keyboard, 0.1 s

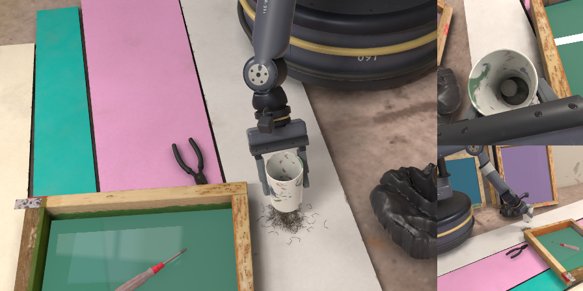R 62 978 733, 14 77 -62, -99 5 -15, 67. Camera 1116, -5 76 65, 100 7 0

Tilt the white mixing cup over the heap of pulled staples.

> d5 f10 s8 e3 l3 x6
